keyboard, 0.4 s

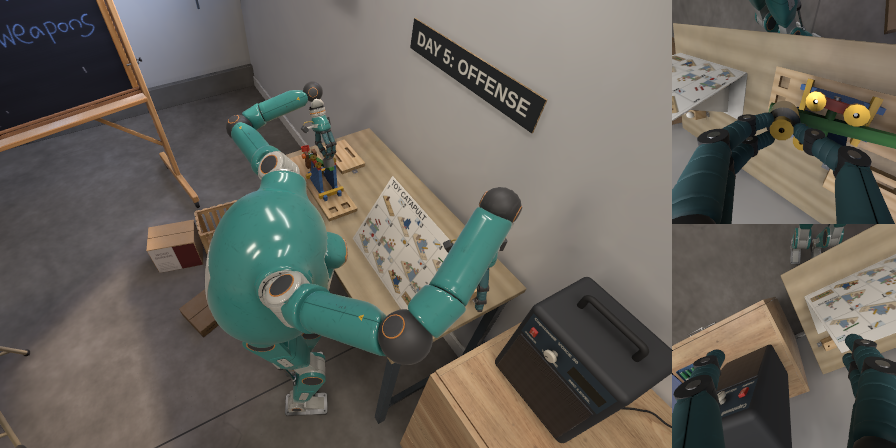R 302 775 522, 0 100 0, -9 0 100, 126, tips 0 -75 146, 12 74 147, -12 74 147. L -41 982 1233, 20 89 -40, -55 45 71, 19, tips 0 18 145, 12 -19 147, -12 -17 146. Base. Camera 1204, 0 75 66, 100 1 0

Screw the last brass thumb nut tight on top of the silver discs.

L> d2 i9 e45 l19 x17 thumb 0 -6 -2 index 0 4 -1 middle 0 4 -2
